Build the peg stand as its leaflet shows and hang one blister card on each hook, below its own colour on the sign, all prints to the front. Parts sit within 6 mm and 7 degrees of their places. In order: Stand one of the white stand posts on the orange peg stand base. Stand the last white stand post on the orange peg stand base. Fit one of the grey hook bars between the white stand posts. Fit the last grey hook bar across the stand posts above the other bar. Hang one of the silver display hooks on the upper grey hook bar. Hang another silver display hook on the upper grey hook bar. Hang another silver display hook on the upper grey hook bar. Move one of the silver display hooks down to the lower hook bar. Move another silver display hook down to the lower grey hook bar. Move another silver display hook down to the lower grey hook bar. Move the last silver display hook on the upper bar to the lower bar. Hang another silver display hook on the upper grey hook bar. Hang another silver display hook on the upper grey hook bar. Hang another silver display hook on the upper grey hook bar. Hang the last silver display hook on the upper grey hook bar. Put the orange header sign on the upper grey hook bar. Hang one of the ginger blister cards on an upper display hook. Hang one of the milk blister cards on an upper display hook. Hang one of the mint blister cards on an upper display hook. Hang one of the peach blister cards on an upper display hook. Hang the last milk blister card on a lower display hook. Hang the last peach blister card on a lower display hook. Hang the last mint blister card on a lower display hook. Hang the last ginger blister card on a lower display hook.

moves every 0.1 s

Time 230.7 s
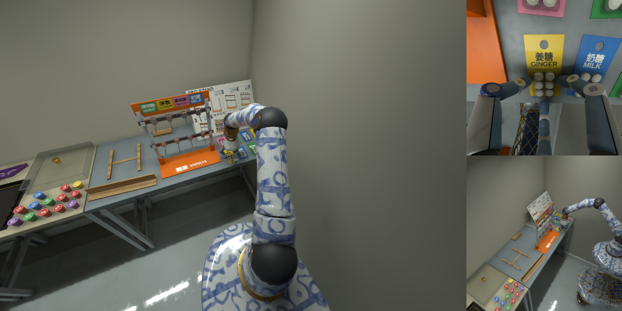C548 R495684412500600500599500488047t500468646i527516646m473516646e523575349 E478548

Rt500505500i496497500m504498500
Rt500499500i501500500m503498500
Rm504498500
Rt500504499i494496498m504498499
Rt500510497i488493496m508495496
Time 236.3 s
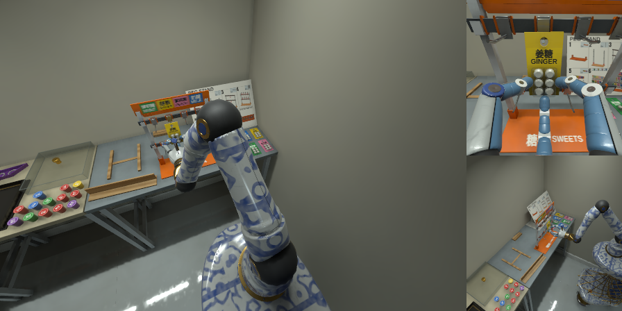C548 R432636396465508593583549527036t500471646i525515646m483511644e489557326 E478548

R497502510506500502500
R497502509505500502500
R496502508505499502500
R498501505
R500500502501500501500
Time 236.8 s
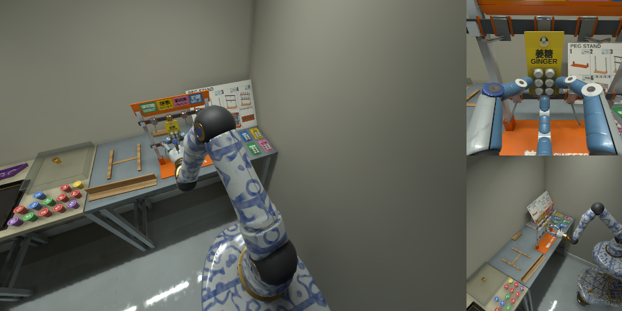C548 R431637400464499593581549532036t500471646i525515646m483511644e486563331 E478548

hold
R500500500i490487495m501500500
hold
hold
Rt500506499i495493498
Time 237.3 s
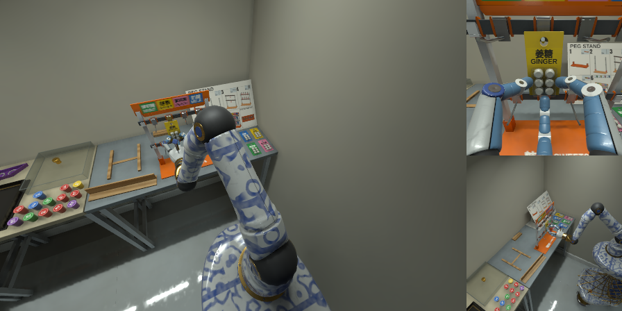C548 R431637400464499593581549531036t500471646i525515646m483511644e486563331 E478548

Rt500499500i499500500m500499500
Ri501500500m499500500
Rt500499500i501500500m498501500
Rt500498500i502500500m498502500
Rt500497500i502501500m497502500
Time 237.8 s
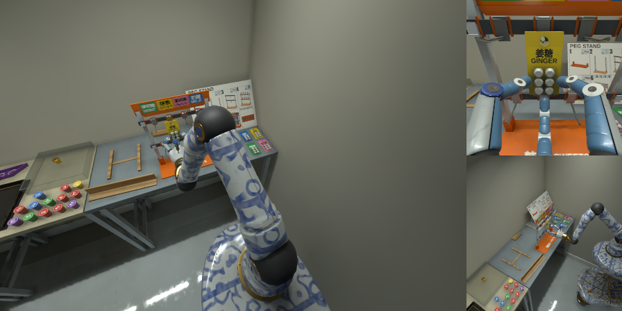C548 R431637400464499593581549531041t500468646i527516647m481512644e486563331 E478548

Rt500495500i505502500m491505501
Ri504502500m490505502
Rt500499500m491504502
hold
Rm497501501
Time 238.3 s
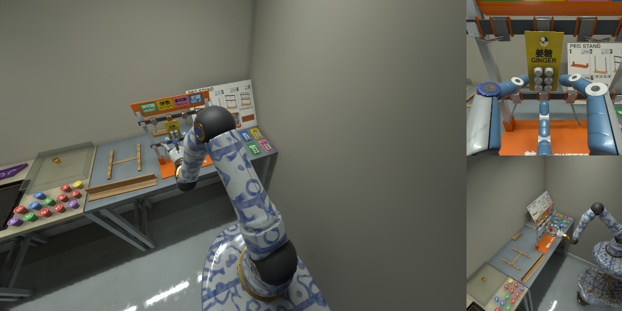C548 R431637400464499593581549531054t500464646i531518647m471517646e486563331 E478548

hold
Rm499501500
hold
hold
hold
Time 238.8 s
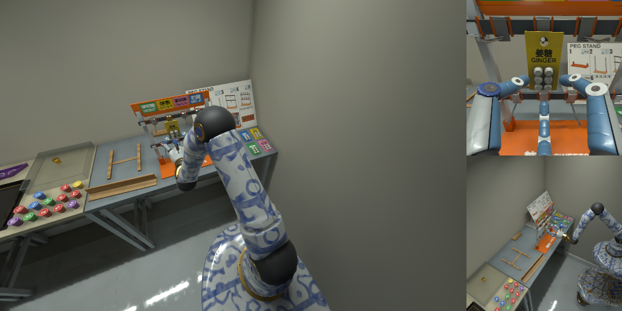C548 R431637400464499593581549531055t500465646i531518647m469518646e486563331 E478548

hold
hold
hold
hold
R507500482
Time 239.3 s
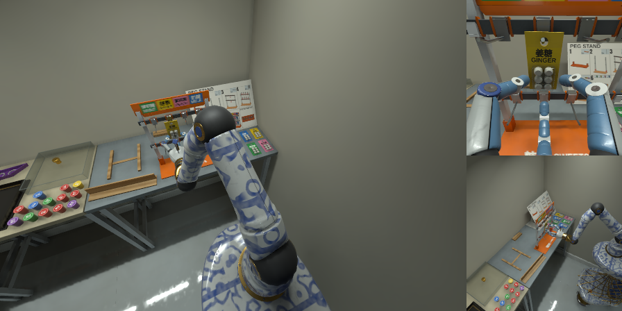C548 R431637400464499593581549531055t500465646i531518647m469518646e486563331 E478548

R514501466498500499500t500498500i501501500m498501500e499489487
R517501468493500498500
R518502480487501496500
R522506492483501495500i501500500
R526509499482500494500
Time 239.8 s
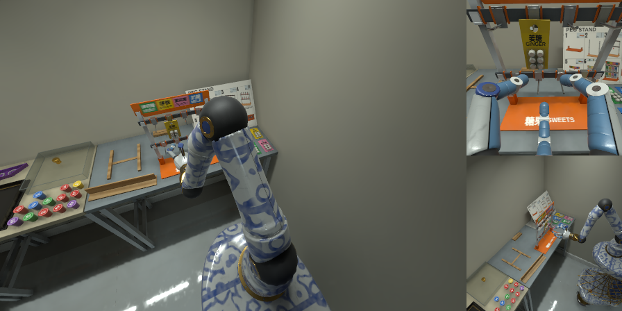C548 R441640388465520592584550521059t500463646i532519647m468519646e492553323 E478548

R530511505482500494500
R533513509482501493500
R536514512481501493500
R537515514481501493500
R539516516481501494500
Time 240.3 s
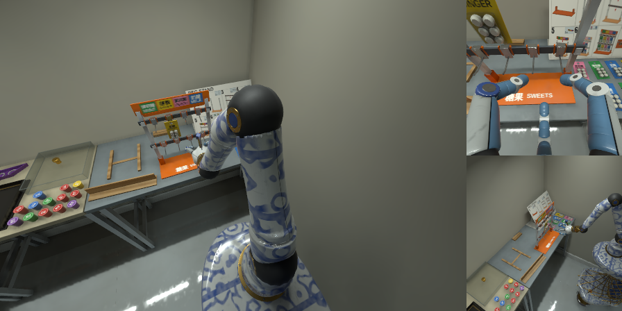C548 R458647393470549582589545506059t500463646i533519647m467519646e506544316 E478548

R538516517481501494500
R539516518482501493500
R538517518482500493500
R538518519481501494500
R538517520481501494500
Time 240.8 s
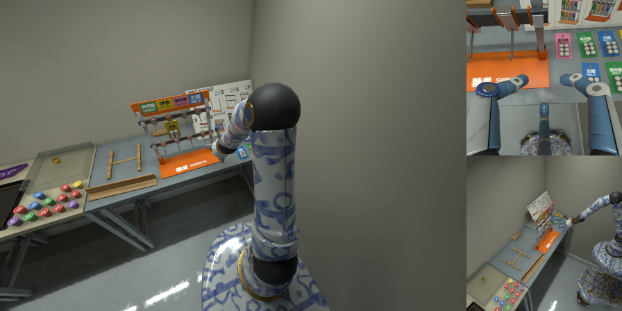C548 R481659403479579558594533490059t500463646i533519647m467519646e514545318 E478548

R536516519482501494500
R535516519482501493500
R534516520482500493500
R533516520482500493500
R532515519482501494500
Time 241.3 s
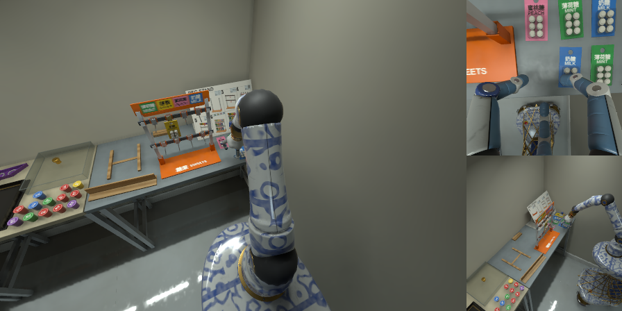C548 R500668412490595528597516481059t500463646i533519647m467519646e511553330 E478548

R529514517483501494500
R525512515484500493500e501531529
R521511513485500494500e502532527
R516508510488500496500
R510505507492500497500
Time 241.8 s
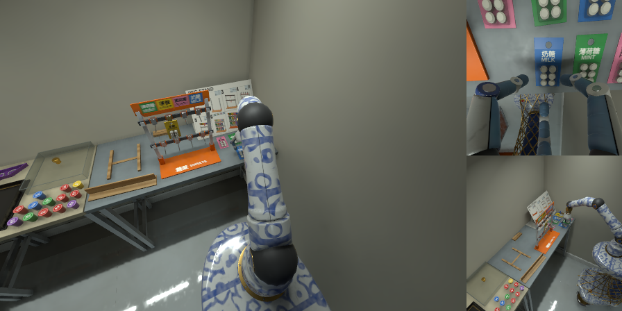C548 R511674418498600502598502479059t500463646i533519647m467519646e511569345 E478548

R505502503496500498500
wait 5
R500500500
hold
hold
R501511500
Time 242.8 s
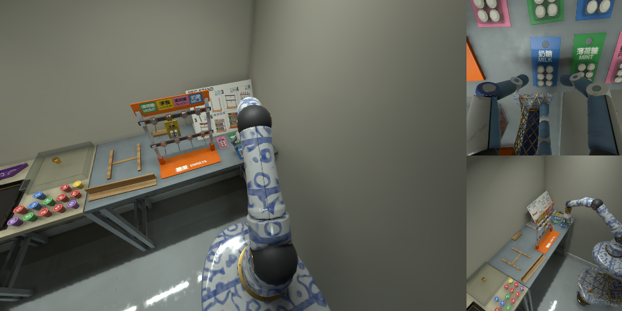C548 R512674419500600500598500479059t500463646i533519647m467519646e511572347 E478548

R502521500501501499500
R502522500
R501516500
R500509500
R500503500
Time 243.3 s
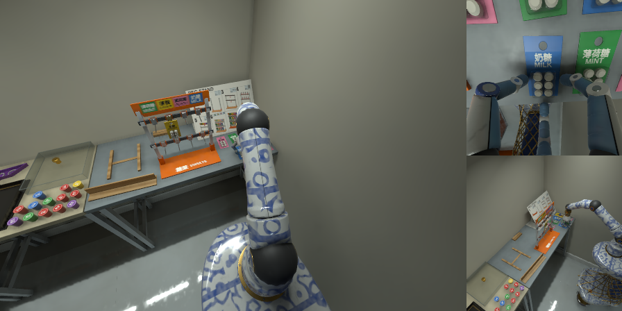C548 R513683419501600501597500478059t500463646i533519647m467519646e510576349 E478548

hold
Rt500502500i497499500m502499500
Rt500508500i493496500m507496500
Rt500506500i495497500m505497500
Rt500504499i495497499m505497499
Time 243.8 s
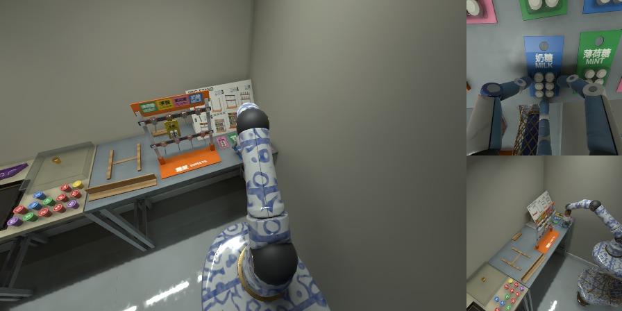C548 R513683419501600501597500478048t500469646i528516647m472516646e510576349 E478548

Rt500501500i498499500m501499500
Rt500499500i500499500m504498500
hold
Rm504498500
Rt500503499i495498499m502498499
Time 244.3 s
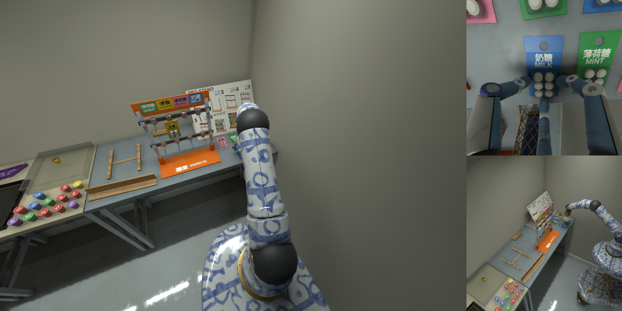C548 R513683419501600501597500478045t500468646i527515647m477514646e510576349 E478548

Rt500508498i490495497m507496497
Rt500512496i485492494m512493494
Rt500511497
Ri488491495m511494496
hold
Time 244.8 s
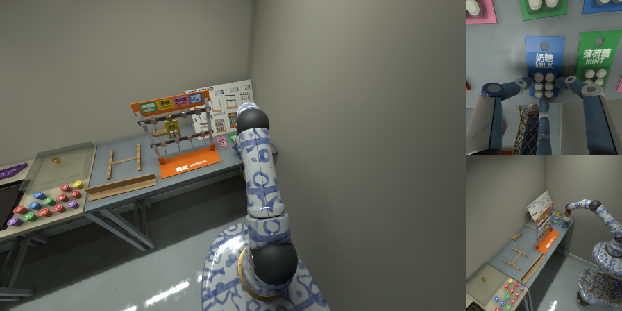C548 R513683419501600501597500478040t500470646i524515646m478513645e510576349 E478548

hold
hold
R500490499
R499480499502500501500
R499477498508500503500
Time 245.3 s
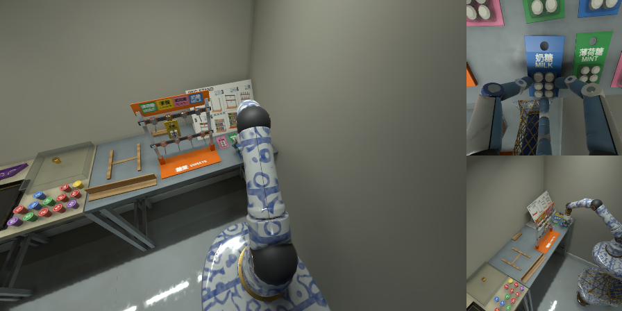C548 R513678419499600504597501478040t500470646i525515646m478513645e511573347 E478548

R498480497514500504500
R496483496517500505500
R493484494518501505500
R491484493518501505500
R488484491518500505500
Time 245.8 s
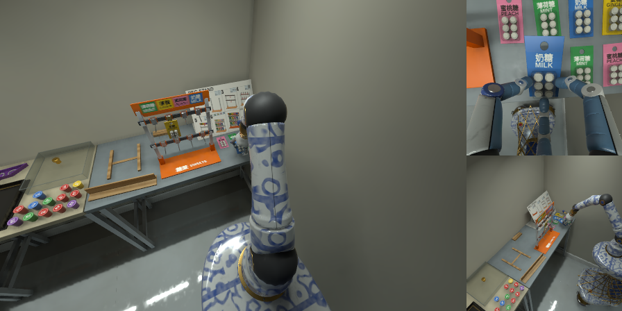C548 R509669417491593535597517480040t500470646i525515646m478513645e514557335 E478548

R486483489518500505500
R484482488518501505500
R482481487518501505500
R481480487519500504500
R479478486519500504500e518490485
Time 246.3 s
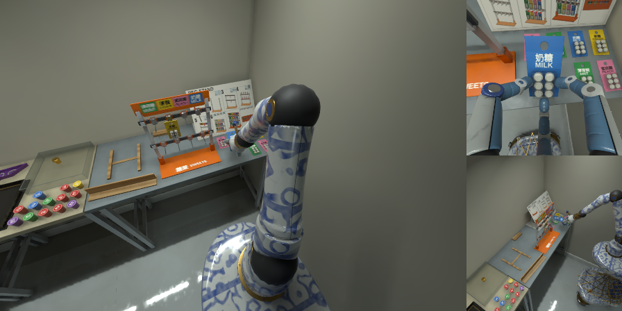C548 R499658411485575565595530487040t500470646i525515646m478513645e525547323 E478548

R477477485518500505500e509492486
R475475485518500505500e503493487
R476473485519501505500i489491495m510496496
R476471485519501505500
R475471485518500505500
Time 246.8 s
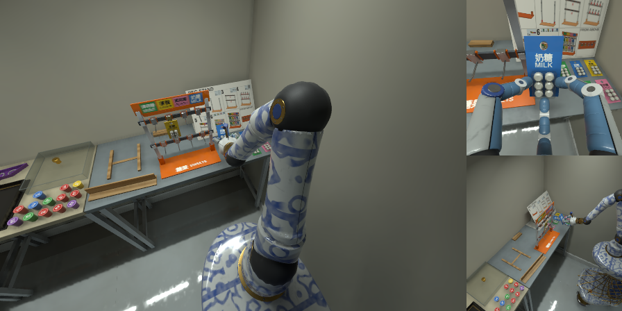C548 R486642403481548586591540498040t500470646i525514646m479513645e525543316 E478548

R477471486517500505500
R480472488516501505500
R484476491513501504500
R488483494509500502500
R493491497505500501500
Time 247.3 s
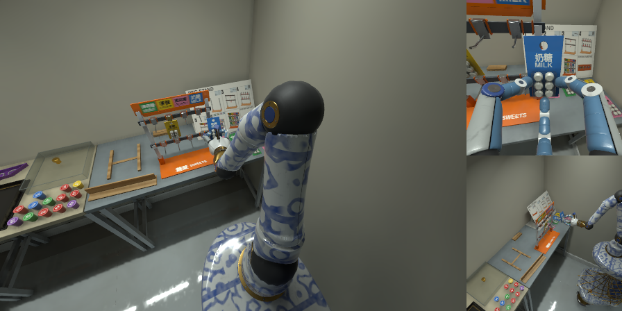C548 R478630398480526594589545507040t500470646i525514646m479513645e520541313 E478548

R497497499
hold
hold
Rm509494496
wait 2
R490503499500498502500
R479506497501497503500
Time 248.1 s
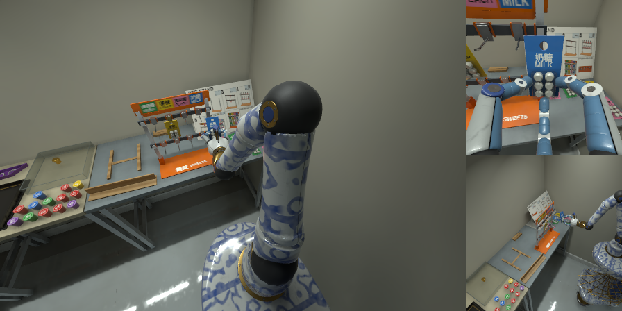C548 R476630398478525594588546508040t500470646i525514646m479513645e520542314 E478548

R474506498501496503500
R476506500500496503500
R483504505500496502500
R491503511501496501500
R495504514502496501500
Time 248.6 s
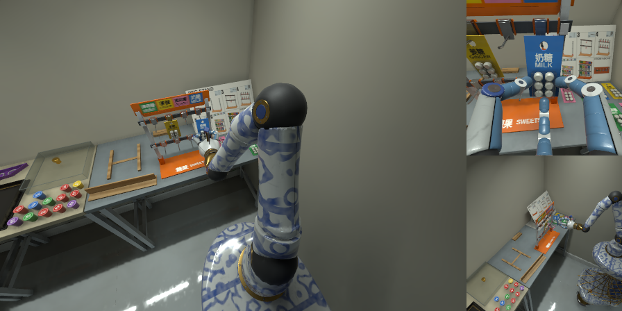C548 R465632400471523593586550514040t500470646i525514646m478513645e518547322 E478548

R496505515503496501500
R496503514505496501500
R497502511506497502500
R498502510506498502500
R497503510505499502500t500511496m508495497
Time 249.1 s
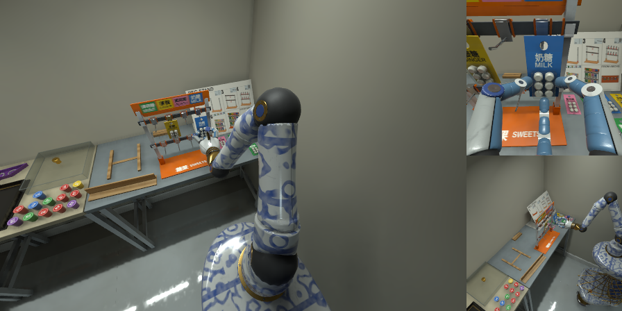C548 R463634406466514593583550523040t500470646i525514646m478513645e520553331 E478548

R497502510506499502500
R497502509506498502500
R497502509506498502500
R497502508505499502500
R498501505
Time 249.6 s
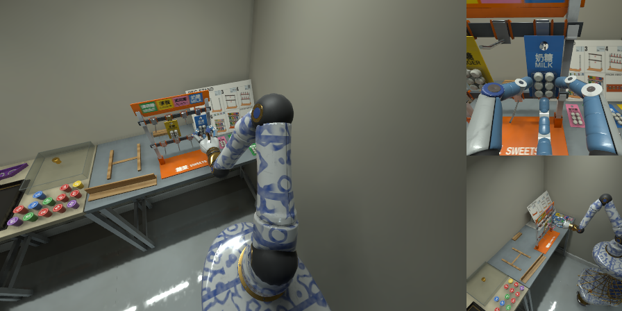C548 R462635411463504593581551530040t500470646i525514646m478513645e520560338 E478548

hold
hold
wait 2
Rt500505498i494495498m504497498
Rt500499500i499500500m501500500
Ri501500500m499501500
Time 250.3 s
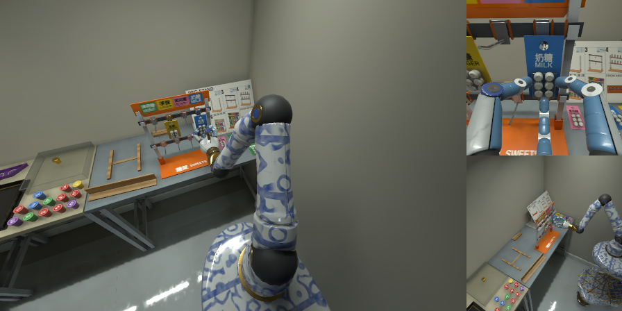C548 R461635412463503593581551530041t500469646i525515646m478513645e520561339 E478548

R500500500t500499500i501501500m499501500
Rt500498500i502501500m498501500
Rt500497500i502501500m498501500
Rt500497500i503501500m497502500
Ri503501500m495503500
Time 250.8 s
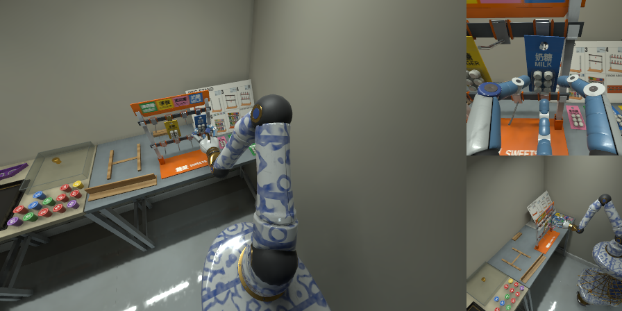C548 R461635412463503593581551530049t500465646i529517646m475515646e520561339 E478548

Rm495503501
Ri502501500m496502501
Rm497501501
Rm498501500
hold
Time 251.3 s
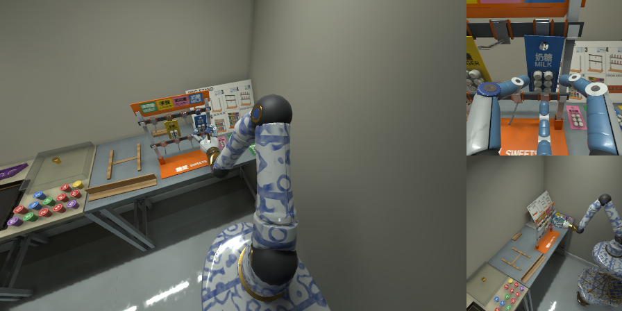C548 R461635412463503593581551530055t500465646i531518646m470518647e520561339 E478548

hold
hold
R505500482500503500500
R510499466498505500500t500498500i501501500m498501500
R510499470493504497500
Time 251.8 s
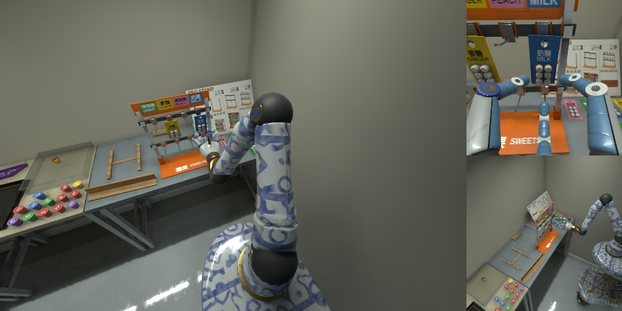C548 R464635403467506594582551526057t500464646i531518646m468518646e519559337 E478548

R510502485488502494500i501501500
R513506497484500493500
R517509504482499494500
R521512508482499494500
R525515511482500494500
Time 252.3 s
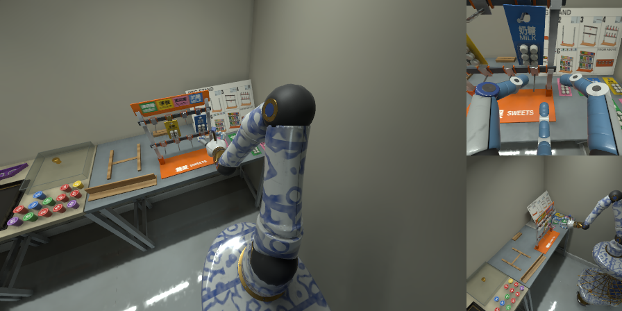C548 R473641403469536588588547512059t500463646i532519647m467519646e523548324 E478548

R528517514482500494500
R530518515482499494500
R532519516482499494500
R533519516482500494500
R533519517482500494500
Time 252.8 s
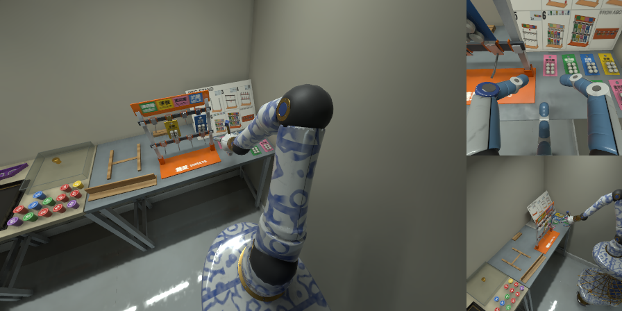C548 R490652411474565571592539498059t500463646i532519647m467519646e530547321 E478548

R534520517482500494500
R535520517482500494500
R534519517482499494500
R534518516482499494500
R533518515482500493500
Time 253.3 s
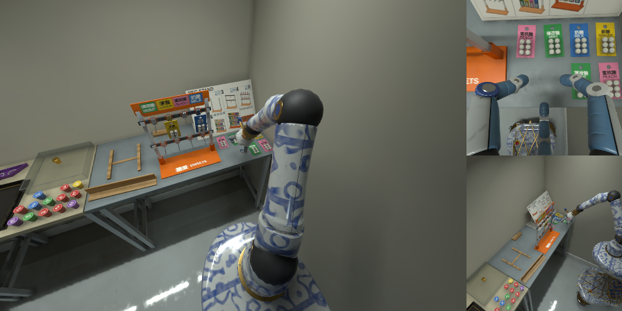C548 R508664420481587545596526489059t500463646i532519647m467519646e531553330 E478548

R532517514483500493500
R531515514483500493500
R531514512483500493500
R529513511483500492500
R526511509485500492500
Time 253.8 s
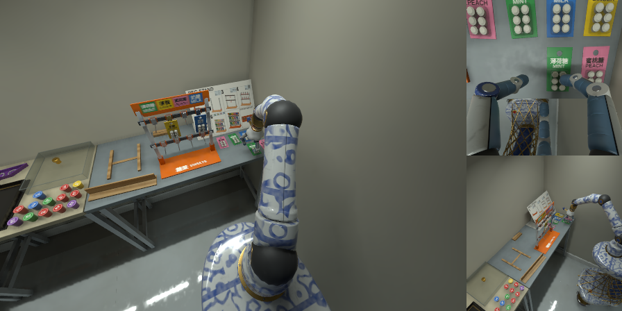C548 R525672425493599515598509484059t500463646i532519647m467519646e528567343 E478548

R522508506487500493500
R516505504489500495500
R511504503492500496500
R506502501
hold
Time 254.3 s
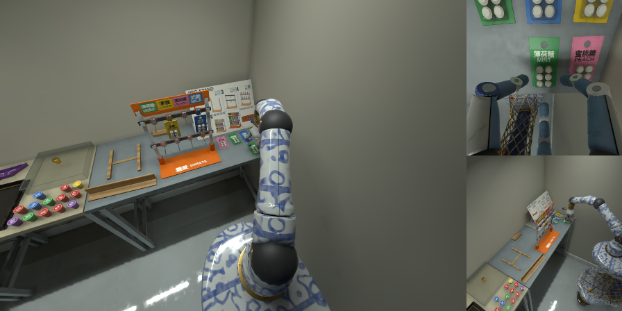C548 R532674426500600501599500483059t500463646i532519647m467519646e527579351 E478548

hold
hold
hold
R500500500
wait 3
R500511499499499500500
R501521499
